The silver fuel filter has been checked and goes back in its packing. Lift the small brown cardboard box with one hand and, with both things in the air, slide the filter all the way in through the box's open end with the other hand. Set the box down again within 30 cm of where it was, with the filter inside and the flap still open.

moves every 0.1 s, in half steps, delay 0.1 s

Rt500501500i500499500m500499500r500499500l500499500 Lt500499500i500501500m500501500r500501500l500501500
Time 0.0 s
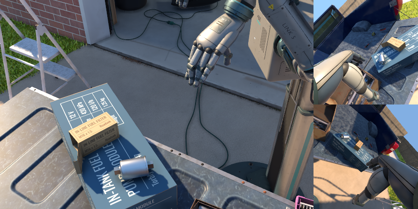C540 R533623524500600500416501445093t515490622i521603619m504605623r487605619l472601598e561604620 L529618419500600499584500554093t515510622i521397619m504395623r487394619l472398598e605633409

R496502496499502501500t500511500i500490503m500489500r500489500l500492504 L497504500500504500500t500489500i500510503m500511500r500512500l500508504
R491508487495504507500t500510502i500495502m500497501r500494500l500496502 L492508500499508499500t500490502i500505502m500503501r500506500l500504502
R485516471491506514500t500504500m500496500 L483516496496516498500t500496500m500504500r500504500
R477522456485508519500t500502500i500497501m500496500r500497500 L475526493496526498500t500498500i500503501m500504500r500503500
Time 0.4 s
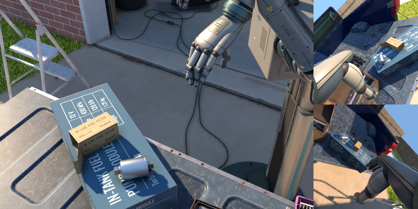C540 R532623522498600499416498446085t515498623i521597621m504598623r488598620l472596601e561604620 L528618419501600499586500551085t515502623i521403621m504402623r488403620l472404601e605633409

R469526447483512523500t500500499i500496501m500497499r500496500l500497502 L469532493494532497500t500500499i500504501m500503499r500504500l500503502
R466528444482514525500t500502499m500496499 L466534493493534498500t500498500m500504500
R466530442480514526500t500504500i500497501m500499500 L467532490493534498500t500494500i500503501m500501500
R468530443480512526500t501519500i500490501m500494500 L468532491494534497500t501480500i500510502m500506500
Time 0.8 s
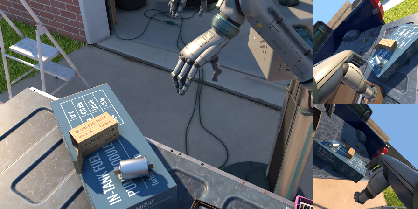C540 R524629510479597486413475457079t515500622i521594622m504595623r488594620l472594602e557604616 L521626417502600493596500528080t515500622i521406622m504405623r488406620l472406602e605636408

R468530443480512526500t500501500i500499500m500499500 L468534494494536497500t500496500i500503501m500502500
R465530443479514527500i500503499 L466534493493536498500t500505499i500497499m500500499
R466532442480514529500 L466534493493534498500i500494499m500498500
R468532440482512527500e478494431 L466534493494534497500
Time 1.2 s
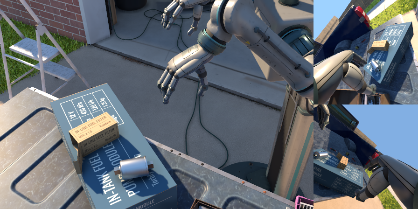C540 R516636496459588475417452471074t515504622i521592622m504593623r488594620l472594603e553602606 L513633415502599487600498501072t515495622i521409622m504407623r488406620l472406602e604638408

R466530442480512526500 L468534491494534497500
R465532443479514527500 L466534493493534498500
R468530443479514527500 L468534494492534497500
R470528443480512526500 L469534493492536497500
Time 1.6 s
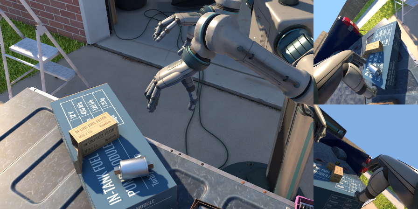C540 R508643483440573468426434487077t515502622i521594621m504594623r488594620l472594603e550601589 L506641413501598482597494475077t515498622i521407622m504406623r488406620l472406602e601638408

R474524453486510521500 L468532491493536498500
R480518469489506515500 L466532493494534497500
R489508485494504508500 L468532494494534497500
R496502496 L468532494493534498500
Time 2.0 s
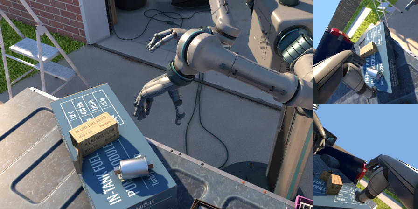C540 R503647474429561465435424499077t515502622i521594621m504594623r488594620l472594603e549602572 L498648411498597477586490450077t515498622i521407622m504406623r488406620l472406602e596636409

R500500500 L468534494493536498500
L468534494494536497500
L469534493493534495500
L469532493492534497500
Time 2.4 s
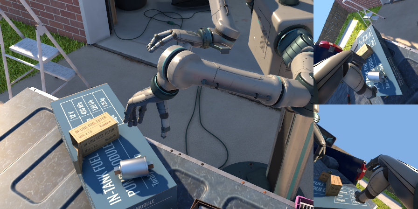C540 R503647474428560466436423499077t515502622i521594621m504594623r488594620l472594603e549602571 L491655410494596474569485429077t515498622i521407622m504406623r488406620l472406602e589634411

L466532493493534498500
L466532493493534498500
L468534494492536497500
L468534491492536497500
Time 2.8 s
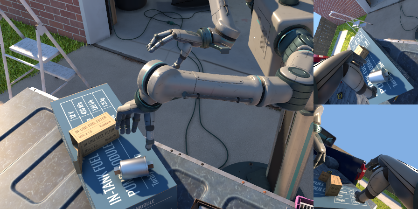C540 R503647474428561466436423499077t515502622i521594621m504594623r488594620l472594603e549602571 L484663408489595471548479415077t515498622i521407622m504406623r488406620l472406602e579633416

L468532491494534497500
L469532493494532497500
L476526495493528498500
L483518496496520498500
